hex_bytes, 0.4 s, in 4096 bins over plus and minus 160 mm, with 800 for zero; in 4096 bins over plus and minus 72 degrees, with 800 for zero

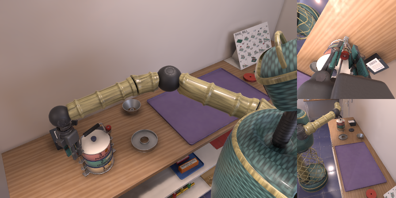R -368 877 668, 0 100 0, -87 0 49, 27. Base. Camera 1087, -2 65 76, 100 3 0

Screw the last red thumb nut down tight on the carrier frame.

7BC8A280380880AD23FFE800800800
